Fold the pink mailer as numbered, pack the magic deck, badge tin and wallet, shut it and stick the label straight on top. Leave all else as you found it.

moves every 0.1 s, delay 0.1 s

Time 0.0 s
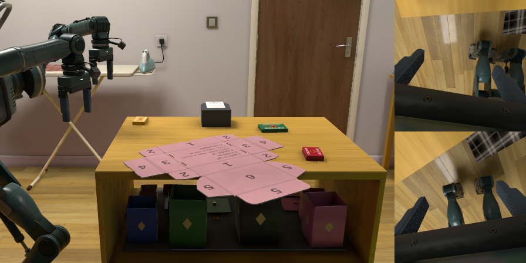C517 R411587563500600499472499404110e371541501 L409575660501600500472500404110e356535711

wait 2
L503500501500501499500
L507501502500502497500
L511501503500504494500e499502501
L515501504500506492500e497501501
L519500506501508490500e498502501
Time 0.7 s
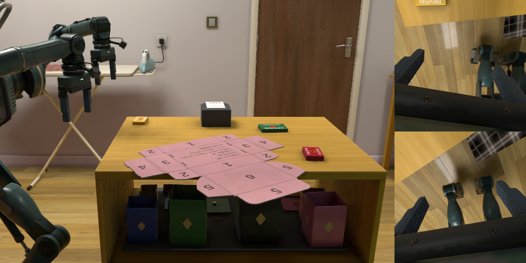C517 R411587563500600499472499404110e371541501 L415575662510599499465503406110e356536712

L524499508502509489500e499503502
L528498509503511487500e498504503
L532497511504513484500e497505503
L534495513506515482500e497506503
L537492515509516481500e497507504
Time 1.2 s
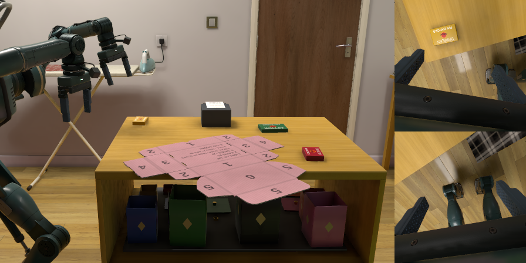C517 R411587563500600499472499404110e371541501 L430574667535594501449520416110e354539713

L539489517512518480500e498507503
L540485518515519479500e497507504
L540481519519520478500e497508504
L539477519523522477500e497509504
L537473519527522477500
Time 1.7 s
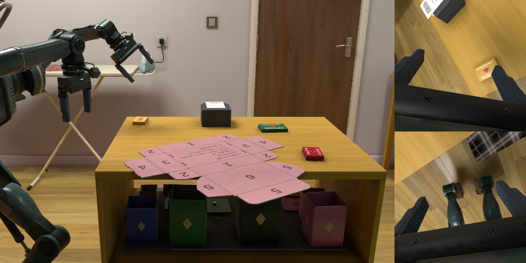C517 R411587563500600499472499404110e371542501 L452565678570571508440565452110e353543715

L535470517532522477500
L532468514536522477500
L528466511540521478500e499511504
L523464508544520478500e500514504
L520464502547519477500e500514504
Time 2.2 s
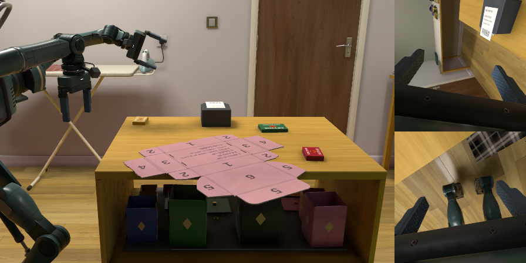C517 R411587563500600499472499404110e371541501 L468547685596528509471590532110e352548717

L515465496550518477500e500514504
L511468489551516476500e501515504
L507472484550515475500e504517503
L503478478547514476500e505519503
L500483472544514476500e510519501
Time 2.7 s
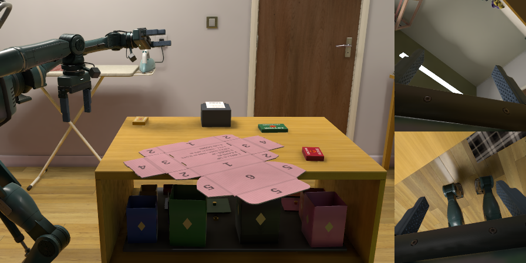C517 R411587563500600499472499404110e371541501 L473530679597484484520526595110e354557719

L498491467541515476500
L497500464538517478500
L496508462535518482500
L495517461532518485500
L495524462530518488500
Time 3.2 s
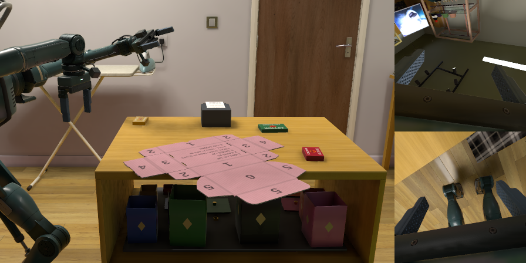C517 R411587563500600499472499404110e371541501 L472532660577477440543449575110e363567718

Re500500501 L496529465529518491500e523513491
L497535470529517494500
L497538472531516495500
L498542478530514498500
L499540485529513500500e521500489
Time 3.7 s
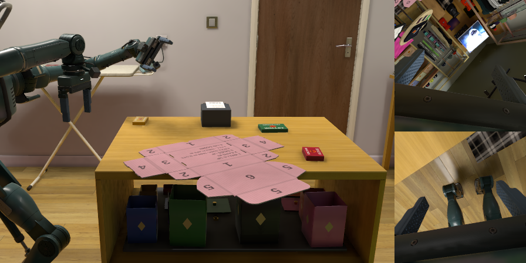C517 R411587563500600499472499404110e371541501 L471551643553512416550416520110e375573712

L500539491528511500500e520497489
L500535496527510501500e519495489
L500533501526508502500
L501527506525507502500
L501524509523505503500
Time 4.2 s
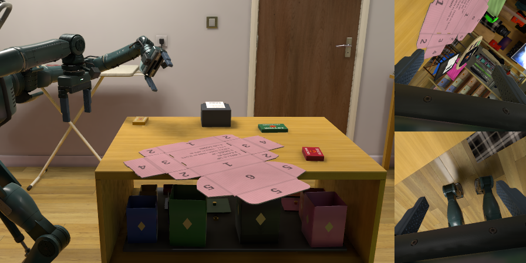C517 R411587563500600499472499404110e371541501 L471570642538554425551420468110e385570706

L501519510521504504500
L500515512519503503500
L500511512516502503500
L500508511514501503500e507491493
L500506510512501502500
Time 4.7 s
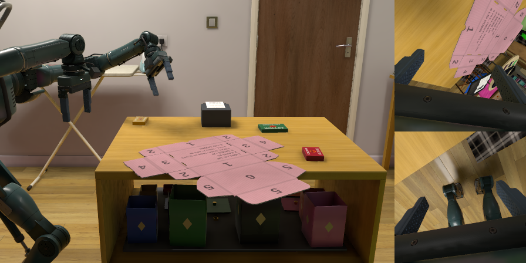C517 R411587563500600499472499404110e371541501 L471578648530579446554439441110e391567701

L500503508509500501500
L500502506506500501500
L500502504504500501500
hold
hold
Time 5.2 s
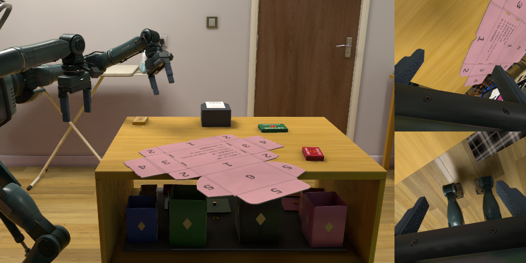C517 R411587563500600499472499404110e371542501 L471580651528585455555447435110e392565700

R503503511499507496460 L515509499500500500460
R507506522497513493460 L529518498500500500460
R509507526496515491460 L535523497500500500460
R508506526497516491460 L535522498500500500460
R507506525497516491460 L534521498500500500460
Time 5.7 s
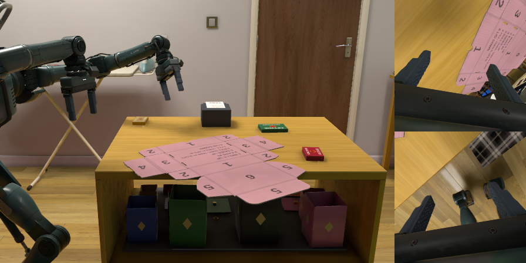C517 R414590575513599492449500414075e373539511 L487589650528585455555447435078e401566690

R507506525497515491460 L532520498500500500460
R507506525497515491460 L520513499500500500460
R507506525497515491460 L507504500500500499460
R507506525497515491460 L501499501500500499460
R506506523497514492460 L500500500500499500460
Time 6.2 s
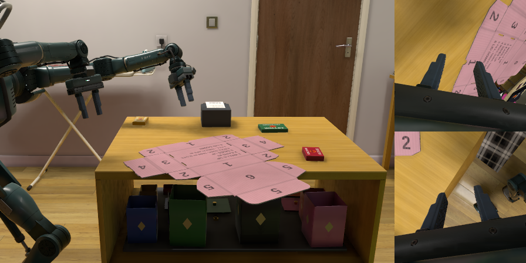C517 R418593589525595480427506432030e376536528 L494594649528584454554447435033e406567681

R504504514498509495465 L500500499500499500462
L500500500
hold
hold
B501501500
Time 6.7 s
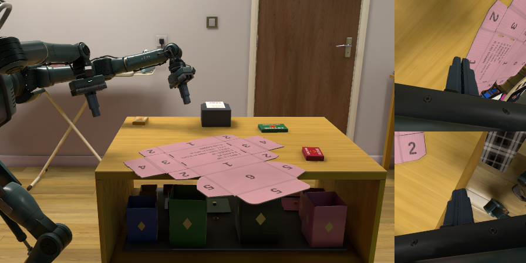C517 R419594591527594478424507436000e376536534 L494594649528584455555447435000e406567681

B507504496
B518511489
B530519482
B539526477
B544529474
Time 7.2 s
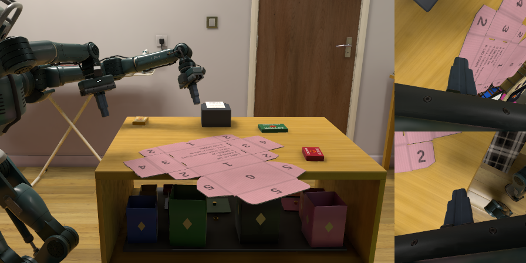C517 R432594590526594477421507440000e387536534 L510594644526584453552447433000e424567681

B545529473
B542527475
B536522479
B525516485
B513508492
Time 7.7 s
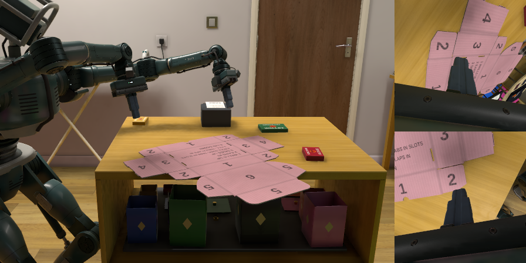C517 R457594586523594475416507447000e405536535 L539594633521585451546447428000e455567677

hold
hold
hold
hold
hold
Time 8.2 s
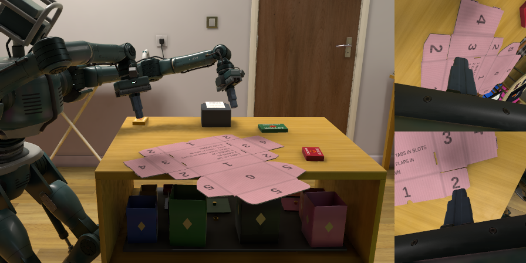C517 R456594586524594474416507447000e406536534 L539594633522584451545447428000e456567677

hold
R497516492505500506500 L507516498503499498500
R495533484510500512500 L514532496506499496500
R495540480512501515500 L517539494507499495500
R494538482512501514500 L515538496506499495500
R495538486509500512500 L509535498504499497500
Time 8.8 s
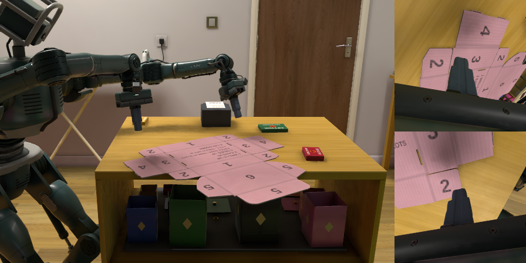C517 R454607579507599488415500448000e408548522 L544607631527587459544450425000e458572672

R498537490507500509500 L504531497
R500532495 L501524499
R501525499 L499517499
R504513503 L496508497
R507504505500500500500 L493503496
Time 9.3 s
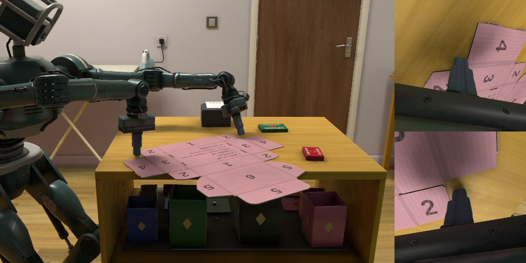C517 R453624576496600496415495448000e410558519 L545621630529587461543452424000e458577672

R509503506 L492501496
R507503505 L490501495
R495503499 L481501494502499501500
R482503494501499499500 L470502489504500504500
R472503491 L461502484505500506500
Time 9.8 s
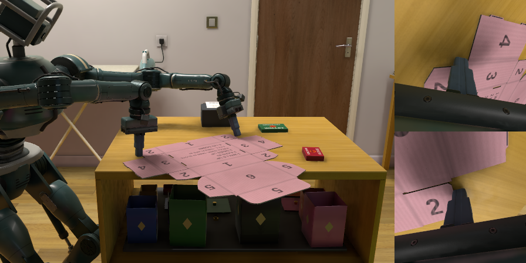C517 R453624576495600496415494448000e409557518 L540621629531588464545453424000e455577681

R470503490500498499500 L460502484505500506500
R471503490 L460502485505500507500
R472503490500498499500 L461502486505499507500
R479503489500496499500e490495484 L463502492505497507500
R487503488500493499500e491496486 L466502499504495507500
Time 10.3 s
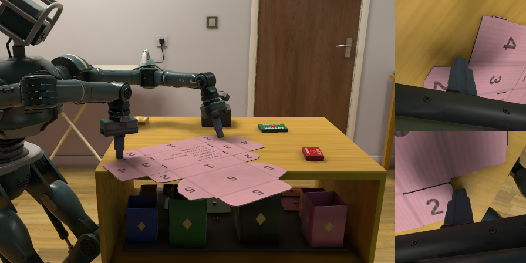C517 R437624569496600496417494445000e403555506 L523621625526593476551465421000e451575687

R493503488500491499500 L468502504504493508500
R497503487500490499500 L469502506505491508500
R500503487500490499500 L469502507505491508500
R501503487500490499500 L469502507504491508500
R502503488500490499500 L469502507503490508500
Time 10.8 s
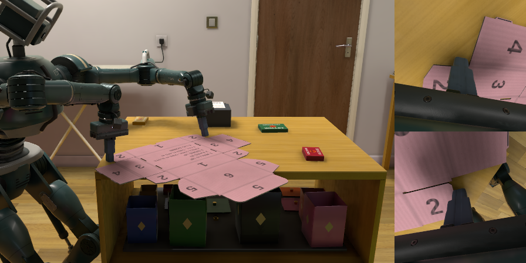C517 R433624562496600496429494430000e399554500 L508621632520597490568479430000e448574693

R502503488500490499500 L469502507503490508500
R502503489500490498500 L468502506504491508500
R503503490500490498500 L468502506504491508500
R503503490500490499500 L468502505503490508500
R503503491500490499500 L467503505502490508500
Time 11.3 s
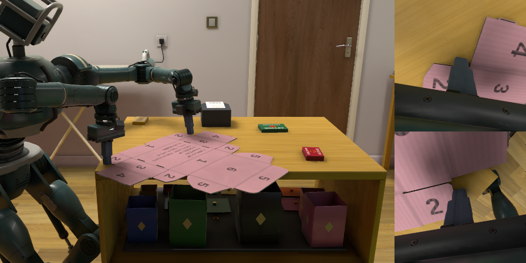C517 R432624556497600495443494418000e396555496 L493621639511599502582491444000e444573699

R503503491500489499500 L467503504501491507500
R504503492500489499500 L467503504501490506500
R504503492500490499500 L469503507500489505500
R503503491499490499500 L469503509499490503500
R503503491499490499500 L469503508500490501500
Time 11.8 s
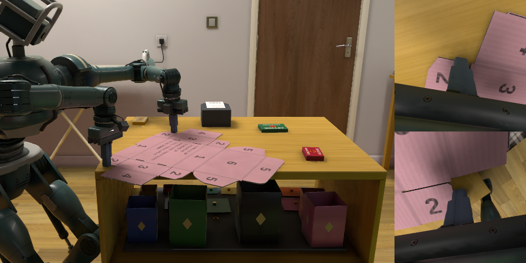C517 R433624553498600496459496409000e393556493 L478621642504600504591498459000e437573705

R503503492499490499500 L469502508500490501500
R505503492499490500500 L470502507500490501500
R506503493498490500500 L472502507500490501500
R509503494498490499500 L475502507500490501500
R513503495498490499500 L477502508500489501500
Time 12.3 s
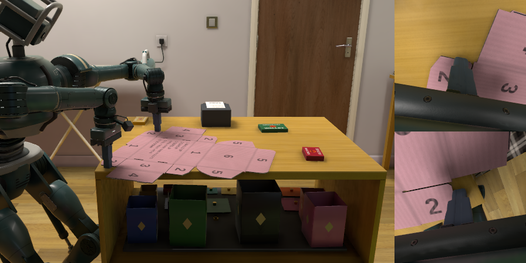C517 R435624551499600496477496403000e393557492 L462622646503600505597498476000e429572712

R518503498499490499500 L481502508500490501500
R522503500499490499500 L485502508500490501500
R524503502499490499500 L487502508501490500500
R524502502500491499500e509499511 L489502509501490500500
R517502493500495498500 L493501515500494501500
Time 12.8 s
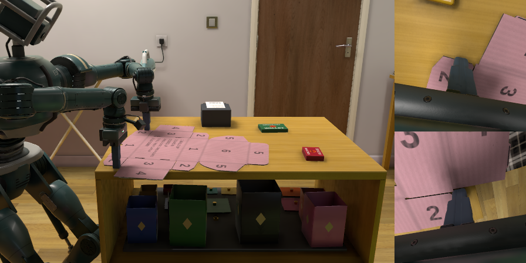C517 R443624550499600495496495400000e397558497 L452622650502600505600498495000e422570717

R508501484 L498500519
R503500485499500499500 L501500513
L501500504
hold
hold
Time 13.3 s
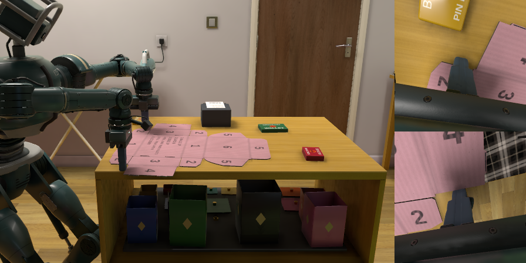C517 R447624546500600495499495400000e395557495 L451622656501600505600499499000e416569720

R495484497500502499500 L500483492498499499500
R490469496500504499500 L501468483496497499530
R490471497501508498500 L506472468493495498500
R494481499502513497500 L513485455490494498500
R496484499503516496500e494496496 L516490449489493498500e535499477
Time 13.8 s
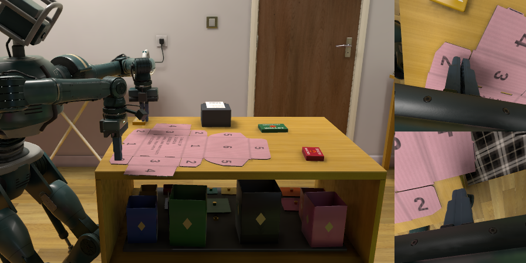C517 R443614545503600496490496401000e391552491 L453611646503600497600497504012e426570715

R495484500503516496500e490490494 L516489448489493498500
R494484499503516496500 L516488449489493497500
R494484500502515496500 L516489449489493497500
R494484499502515496500 L516489448489493498500
R494484499503516496500 L516489449489493498500
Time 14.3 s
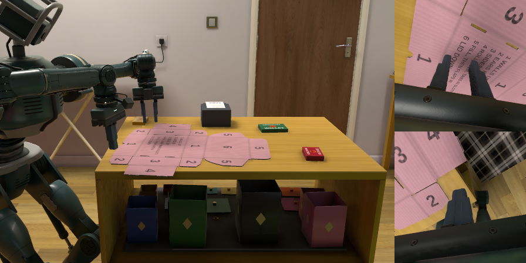C517 R440604545511599499458504410000e385547488 L463604614509596475598496520030e443569699

R495483499503516496500 L516488449488493497500
R495484500502515496500 L517488449488493497500
R494484500502515497500 L517488450489494497500
R494485499503515497500 L517488450489494497500
R496491499502509498500 L517488449489493497500e515497467
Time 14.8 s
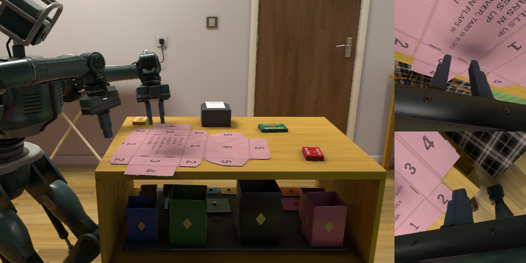C517 R437595544518598499433512426000e380542486 L472597586518589458594497533030e454569681

L517488449489493497500e513497466
L517487450488493497500e511500466
R501500500 L516488454489494497500e508499470
L510492471493496498500e505500480
R500500500 Le501500495
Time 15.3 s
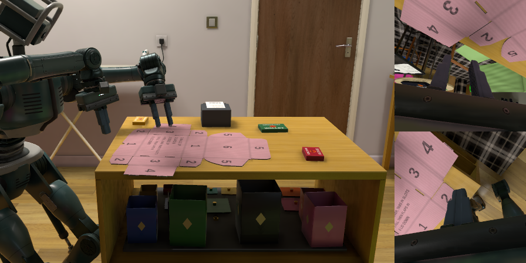C517 R437594544518598500432512428000e380542486 L480592563526580445590500543030e460568664

hold
hold
hold
hold
B497500504
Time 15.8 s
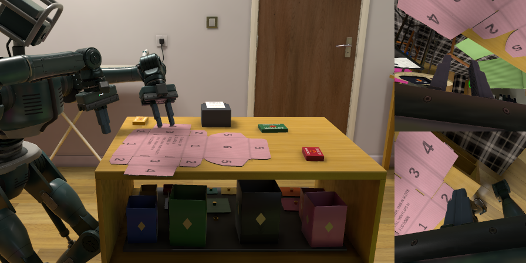C517 R437594544518598499432512428000e379542486 L480591562527579444590500544030e460568665

B491503517
B482506534
B474508549
B469509559
B466509563
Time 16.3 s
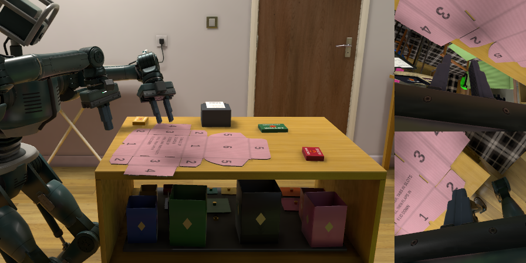C517 R436594564518598502443512419000e387542498 L476591588534579449583500556030e441568687

B466509562
B470509556
L500500499 B477507545
B485504529
B494502512
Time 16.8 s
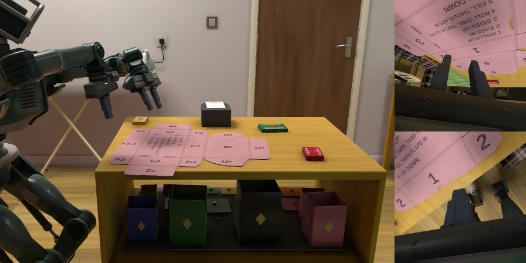C517 R429594590518598505458512410000e394542517 L464591621543579456571500570030e411568712

hold
hold
hold
hold
hold
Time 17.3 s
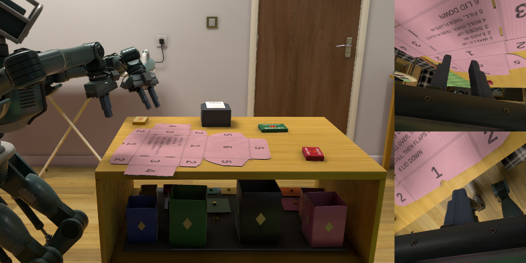C517 R429594591518598506459512410000e394542517 L464591622543579456571500571030e411568712

hold
R500507502500502501500 L512512494502497503500
R500513505499503502500 L523523487504494505500
R501516506499504503500 L528528484505493506500
R500515506499504503500 L527527485505493506500
R499515506499504503500 L527527486506493506500
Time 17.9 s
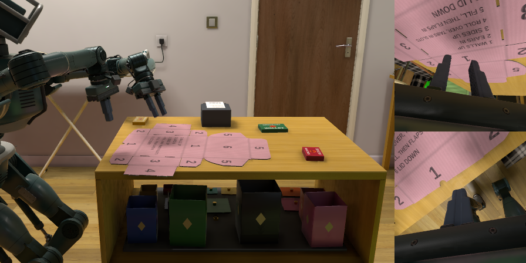C517 R429599593515599504454510412000e397544520 L474601617540584465564501576030e418569699

R500516506500503503500 L527527486506493505500
R500516506500503503500 L528526485505493505500
R500515506499504503500 L526526486504494505500
R500515506499504503500 L515524491503496503500
R500515506499504503500 L505522497
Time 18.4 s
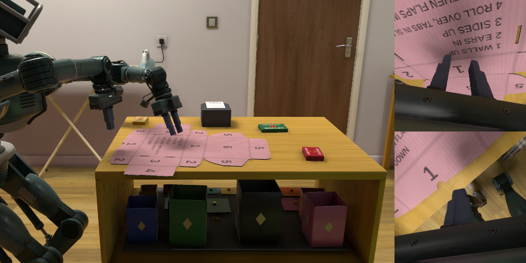C517 R429608596509600501448506415000e401548524 L488616609534591477555500584030e422573679

R500515506499504502500 L501520500
R500514506499503502500 L499519500
R500509503500502502500 L499515501
hold
L499516501
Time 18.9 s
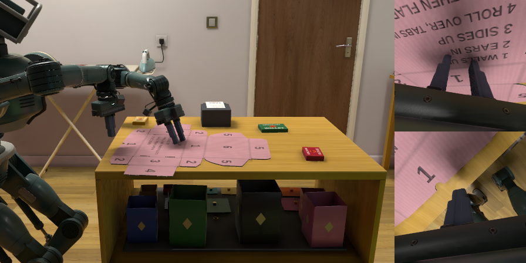C517 R429614598505600500443503418000e403551527 L488620609536591477554500584030e422575679

hold
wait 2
R502500500
R503501500
R503501499
hold
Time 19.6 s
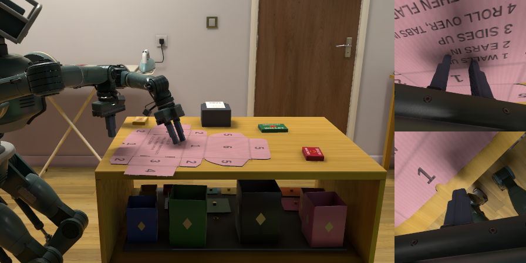C517 R429614598505600500443503418000e403551527 L488620609536590477554500584030e422575679

hold
hold
R502514501500500503500
R502527501500500505500
R502527500501500505500e504511503
R503519500501500504500e503508503
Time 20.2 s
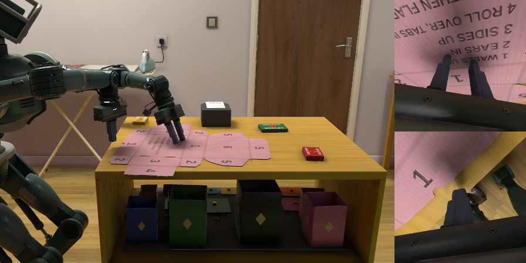C517 R429621598500600500443500418000e405555528 L488620609536590477554500584030e422575679

R509510500
R514504499
R514502498500500500500
R510499498500500499500
R508494499499500494500
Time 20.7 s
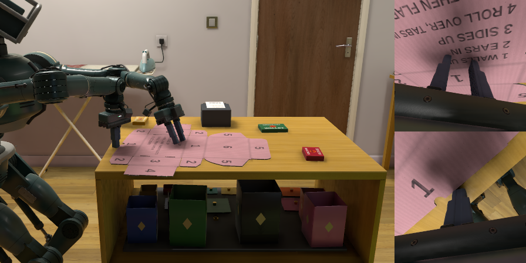C517 R432624598497600500443498418000e405556530 L489620609536590477554500584029e422575679

R507490500499500488500
R509488500499501483500
R512487499499501480500
R515486499499500479500
R517486499499500481500
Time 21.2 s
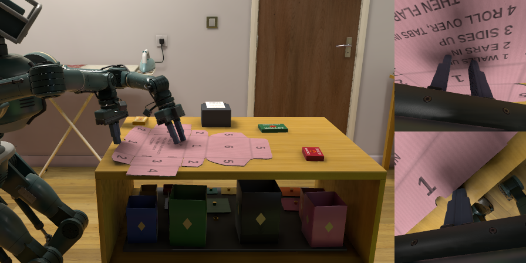C517 R434619598522598498444511418000e403550528 L489620609537590477554500584029e422575679

R519488499500501486500
R521490498500500491500
R522491497497495492500 L496516500
R519493497494490491500
R520493497493487490500
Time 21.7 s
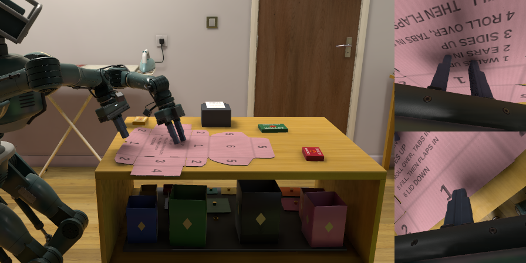C517 R443613597542591496452519414000e402547528 L489620609536590477554500584029e422575679

R522495496492486491500
R525498496491486492500e500496504
R526502496491487492500e501497505
R526506496491487492500
R524510497491488494500
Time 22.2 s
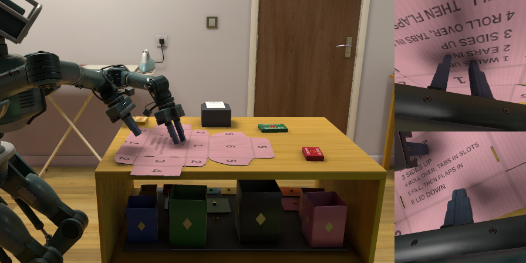C517 R456612595557582495478510403000e402545529 L489620609536590477554500584029e422575679

R520512498493490500500
R515513498496493506500
R510512499
R506509499500499502500
R503504500500500501500
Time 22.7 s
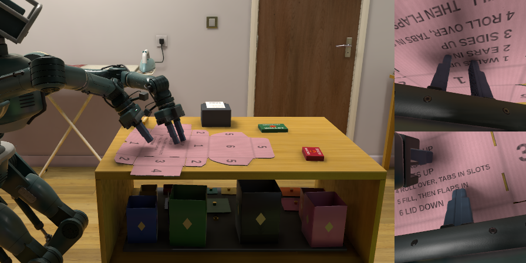C517 R464618594556583496492500400000e404549531 L489620609536590477554500584029e422575679

R500499498500501500530
R492484490500500499500
R486469479500500498500
R490467469
R499475463
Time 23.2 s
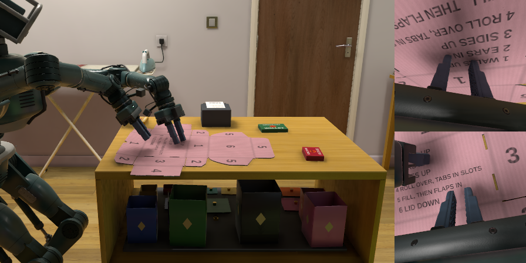C517 R460609588558581496492500400024e398543522 L489620609536590477554500584029e422575679

R512489458500500502500
R522500457500500504500
R527506456500500505500e491508484
R527506456500500504500e493509487
R527506455500500503500e494509489
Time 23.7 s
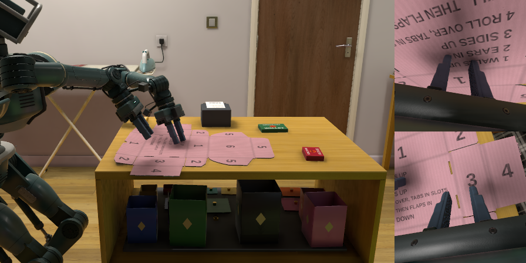C517 R470605562553585496492500400030e390546510 L489620609536590477554500584029e422575679

R525506458500500503500
R516504475500500502500
hold
R501501500
hold
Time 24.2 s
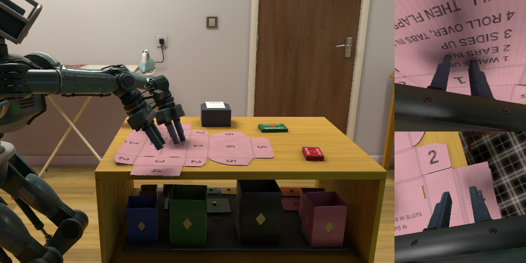C517 R476607551550586496492500400030e389549508 L489620609536590477554500584029e422575679

hold
hold
hold
R501502501
hold
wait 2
